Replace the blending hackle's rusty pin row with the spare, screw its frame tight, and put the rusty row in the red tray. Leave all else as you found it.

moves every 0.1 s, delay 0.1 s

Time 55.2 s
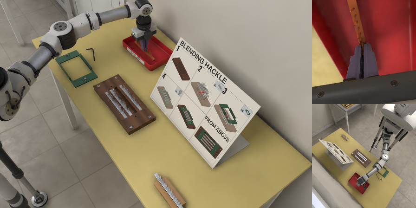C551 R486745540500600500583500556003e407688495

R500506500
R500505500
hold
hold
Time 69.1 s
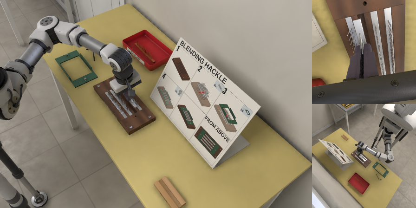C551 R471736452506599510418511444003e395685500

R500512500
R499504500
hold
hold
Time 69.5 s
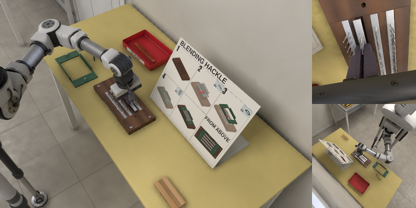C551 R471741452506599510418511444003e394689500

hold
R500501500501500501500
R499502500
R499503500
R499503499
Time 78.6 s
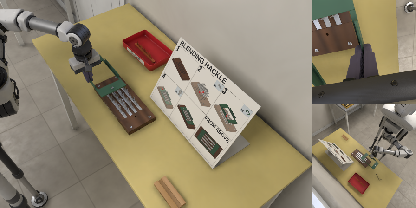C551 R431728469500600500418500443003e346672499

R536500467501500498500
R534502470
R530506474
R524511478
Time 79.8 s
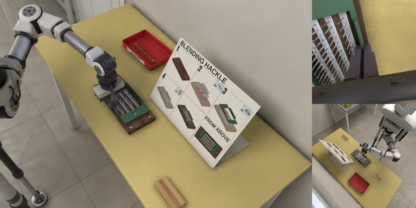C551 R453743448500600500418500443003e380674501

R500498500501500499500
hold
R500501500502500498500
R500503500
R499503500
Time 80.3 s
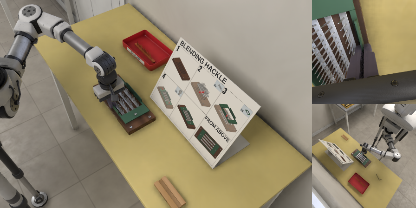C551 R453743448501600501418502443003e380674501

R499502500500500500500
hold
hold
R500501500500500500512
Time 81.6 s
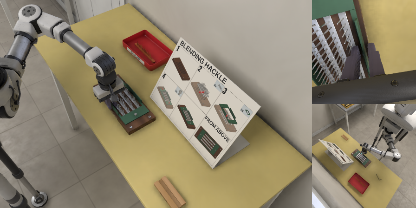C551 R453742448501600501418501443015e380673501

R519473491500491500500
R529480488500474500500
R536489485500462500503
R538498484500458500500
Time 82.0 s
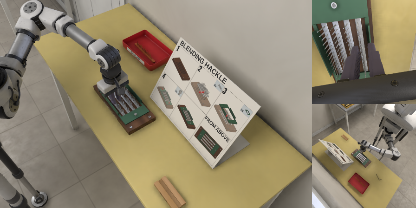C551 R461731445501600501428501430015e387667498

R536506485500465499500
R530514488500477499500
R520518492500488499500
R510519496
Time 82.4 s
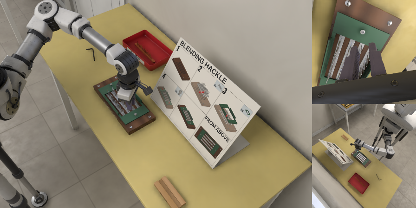C551 R476734438500600501471501404018e405664491

R504515498
hold
hold
hold
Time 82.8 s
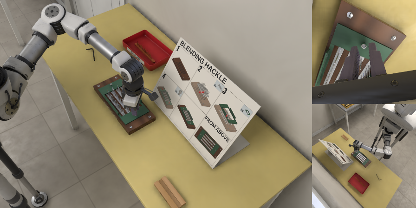C551 R478739437501600501473501404018e406666491

R499505501499491500500
R499511501499484500500
R499512501499484500500
R500509500499489500500
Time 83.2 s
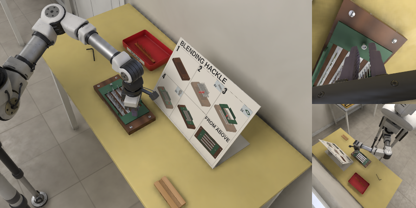C551 R478742438501600500487500401018e406667491

R500507500500494500500
R500505500
R500503500
R500501500500500500482
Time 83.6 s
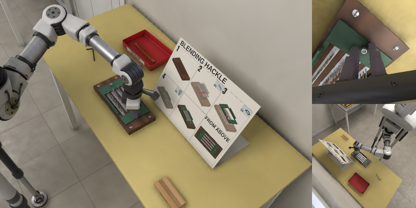C551 R478744438500600500495500400018e406668491

hold
hold
hold
hold
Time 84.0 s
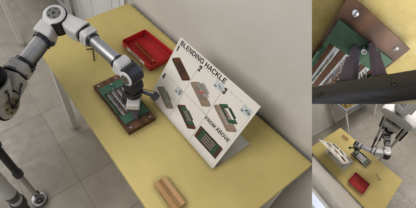C551 R478744438500600500495500400010e407668491

hold
R500500500500504500500
R500500500500524500500
R500500500500546500500
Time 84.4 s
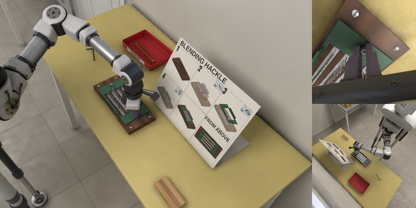C551 R478744438500600500489500401008e406669492

R500500500500557501500
R500500500500559501500
R500500500500559500500
R500500500499560500500
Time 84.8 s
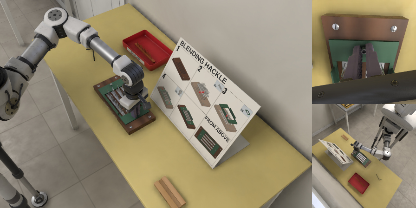C551 R478744438500600500420500439008e407673493

R500500500500560501500
R500500500500559500500
R500500500500559500500
R500500500500560500500
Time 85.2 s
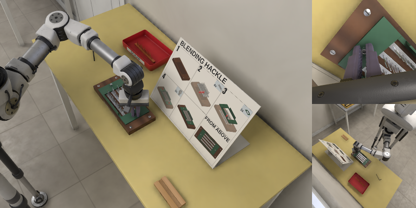C551 R478744438501600500402501521008e406677494

R500500500500560501500e502512501
R500500500500556501500
R500500500500536500500
hold
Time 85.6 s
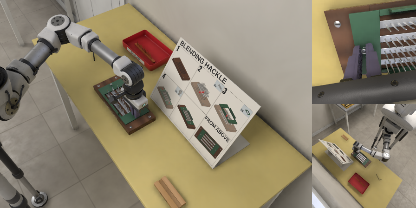C551 R478744438500600500448500586008e407681494

hold
hold
R500500500500500500510
R500500500500500500504
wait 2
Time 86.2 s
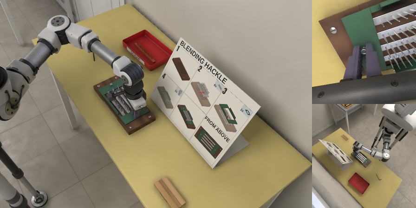C551 R478744438500600500453500588008e407681494

hold
hold
R502500501
R505501503
R504501505
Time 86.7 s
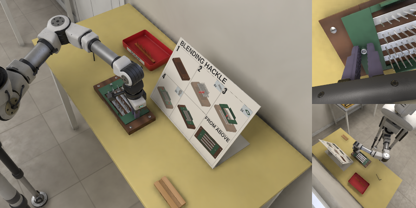C551 R478744438500600500452500588012e407681494

R500501507
R494500504
R488500500
R488500494
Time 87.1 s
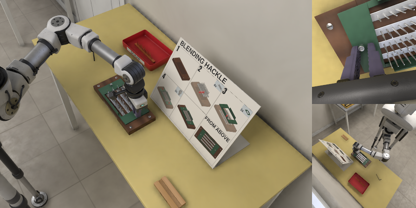C551 R478745439501600499453501588015e405681495

R496500490
R506500492
R512500499
R511500506
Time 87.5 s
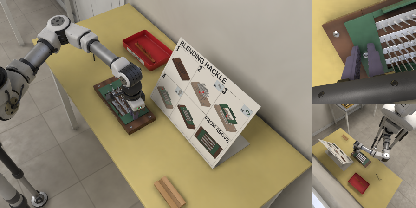C551 R477745437500600500452500588015e408681494

R503500510
R494500508
R487500502
R489500495
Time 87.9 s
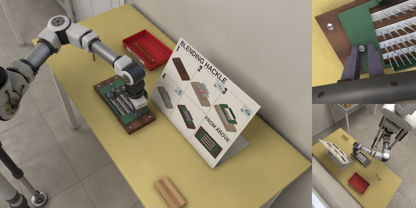C551 R479745439501600499453501588015e406681494

R496500490
R506500492
R512500498
R511500506
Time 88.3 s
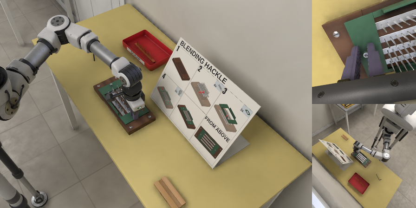C551 R477745437500600500452500588015e408681494

R504500511
R495500509
R487500501
R488500494
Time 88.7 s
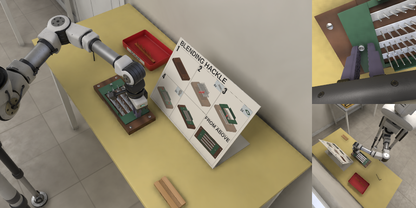C551 R478745439501600499453501588015e405681495

R495500489
R506500492
R513500499
R511500506
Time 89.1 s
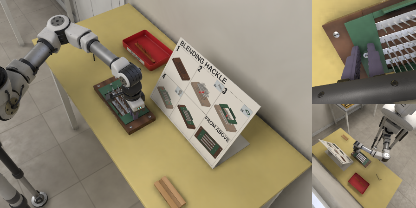C551 R477745437500600500452500588015e408680494

R503500510
R494500508
R488500502
R489500495
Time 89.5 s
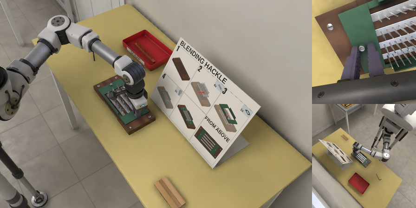C551 R478745439501600499453501588015e406681495

R496500490
R506500492
R513500499
R511500506
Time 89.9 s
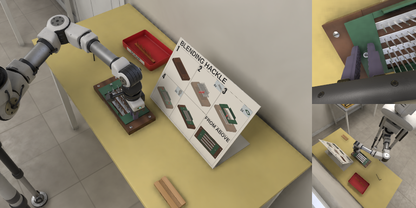C551 R477745436500600500452500588014e407680494

R503500510
R494500508
R487500502
R489500495
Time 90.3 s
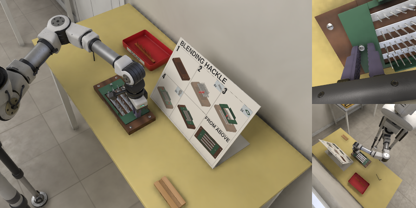C551 R479745439501600499453501588014e406681494

R496500490
R506500492
R513500498
R512500504
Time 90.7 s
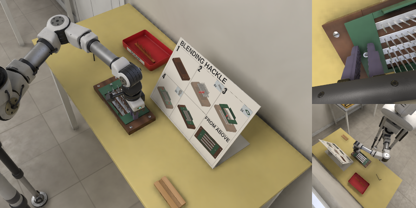C551 R477745436500600500452500588014e407680494

R506500505
R501500504
hold
R499500501
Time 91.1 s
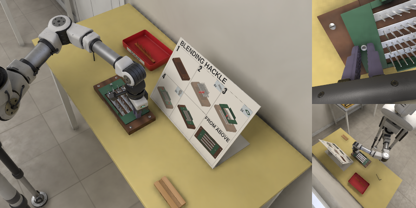C551 R479745438500600500452500588012e408680494

hold
hold
R499500504
R497500506
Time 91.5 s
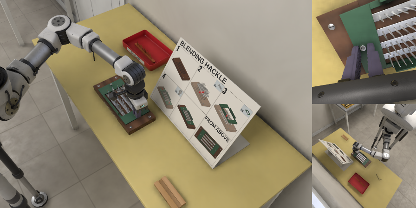C551 R479745438500600500452500588012e407681494

R492500502
R487500497
R491500492
R501500490
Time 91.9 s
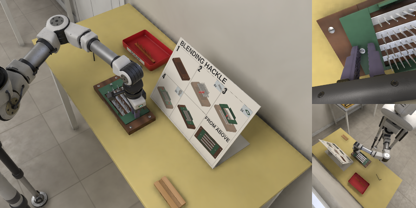C551 R476745438501600499452501588014e405680495

R510500495
R513500503
R508500508
R499500510
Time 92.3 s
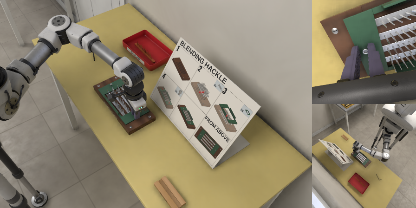C551 R478745437500600500452500588014e408680494

R490500506
R487500499
R490500495
R497500495
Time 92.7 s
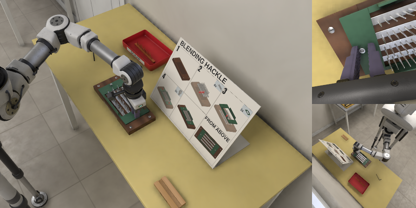C551 R477745438501600499453501588015e405680495

hold
R501500499
hold
hold
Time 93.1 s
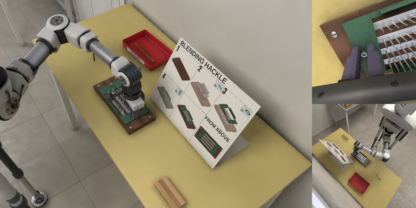C551 R476745437500600500452501588012e406680495

hold
hold
R501500496
R504500494
R509500498
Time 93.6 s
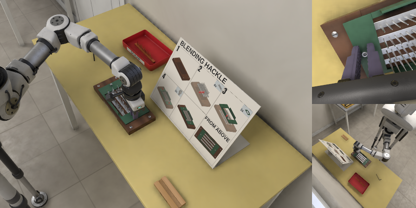C551 R476745436500600500452500588014e407680494

R513500503
R508500508
R499500510
R491500505
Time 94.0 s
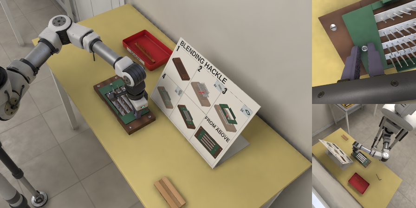C551 R479745438499600500452500588013e408680494

R487500498
R492500492
R501500490501500501500
R510500495
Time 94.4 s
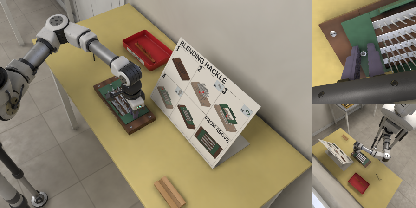C551 R476745437501600499452501588013e405680495

R513500502
R509500509
R499500511
R490500505
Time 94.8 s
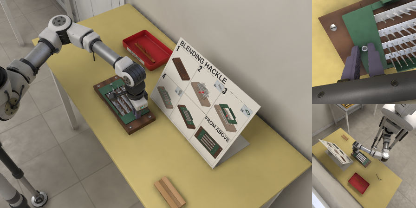C551 R479745438499600500452499588013e408680494

R486500498
R490500495
R497500495
hold
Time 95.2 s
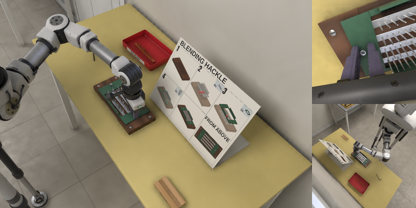C551 R477745438501600500452501588014e405680495

R500500498
hold
hold
R500488501
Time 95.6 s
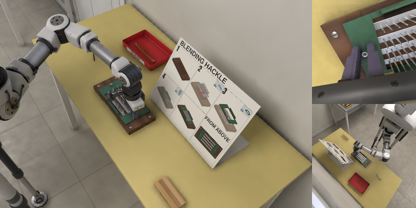C551 R476745437500600500452500588012e406680494

R498476503
R493471511
R488473518500497500500
R487480520500481500500
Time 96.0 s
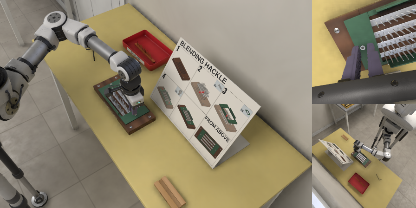C551 R475737439500600500452500588012e404676495

R488489518500463500500
R489494517500452500500
R489496518500447500503
R487497520500446500500
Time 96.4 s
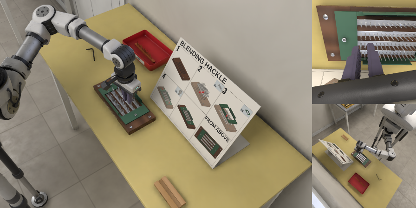C551 R470731447500600500419500558012e395671497

R485498522500446500500
R484499524500446500500
R483500526500446500500
R483500526500445500500e472493502
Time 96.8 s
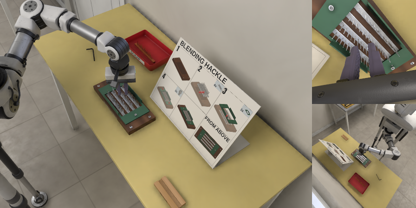C551 R463730457500600500403500474015e381663498

R484500524500445500500e475506505
R486501521501446500500e479503503
R487502519501446500503e481494499
R488502517501447500500e482503502
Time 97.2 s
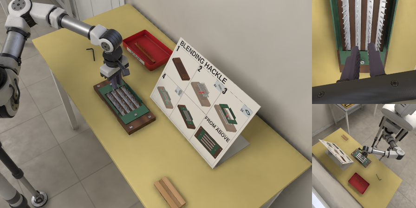C551 R457730467500600500451500413015e372663499

R489504517500451499500e483508503
R488508520500466500500e482506502
R486512522500481500500
R489516516500492500500
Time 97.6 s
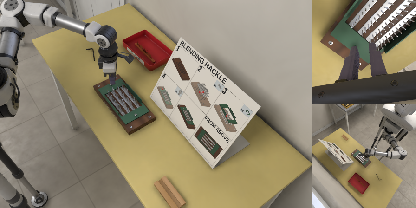C551 R452733475500600500509500400018e364666500

R493518509
R498512503
hold
R500500500
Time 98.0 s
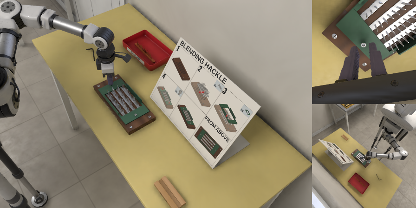C551 R450738479500600500513500401018e362668501

hold
R500501500500499500500
R500503500500491500500
R500506500500482500500
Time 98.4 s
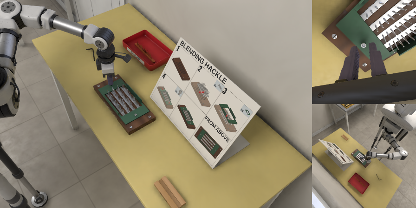C551 R450739479500600500518500402018e362668501

R500508501501475500500
R500509501501473500500
R500508500500479500500
R501506500500487500500
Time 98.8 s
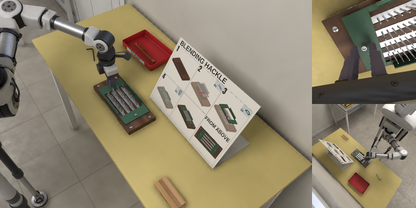C551 R450742479500600500548500412018e363667500

R500505500500494500500
R500504500
hold
R500501500500500500481
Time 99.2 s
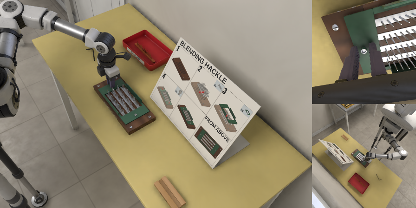C551 R450744479500600500555500416018e364668500

R500500500
hold
hold
hold
hold
